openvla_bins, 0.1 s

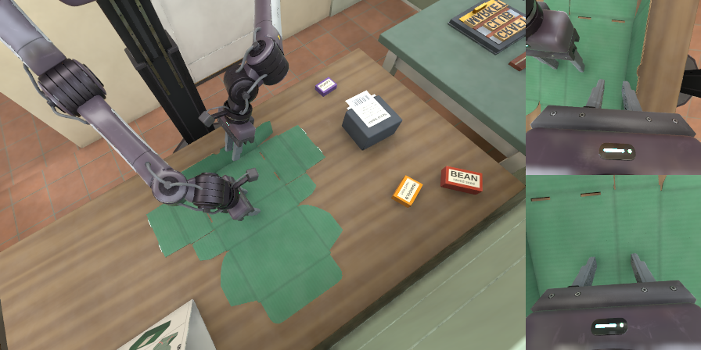R -39 77 756, 38 20 90, 54 75 -39, 60. L -85 -66 738, -17 65 74, -55 -69 47, 30. Base. Camera 732, -9 -41 -91

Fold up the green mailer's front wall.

128 128 128 128 128 128 139 144 127 125 132 118 105 69 128 128 128
